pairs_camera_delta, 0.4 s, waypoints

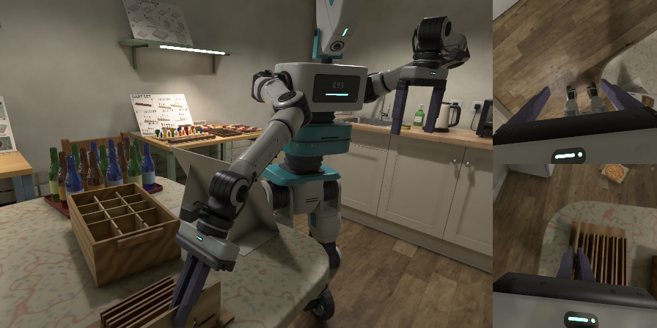R -130 286 542, -37 92 -11, -73 -22 64, 12. L 472 -98 819, -4 96 28, -92 8 -39, 128. Base. Camera 1250, 4 -96 -28

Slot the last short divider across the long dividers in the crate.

R: position x=+0 y=-14 z=-4 rotation rx=-0.1 ry=+0.0 rz=-0.1 grip=-12 | L: position x=+0 y=+0 z=+0 | base forward=+0 left=+0 turn_left=+0.0
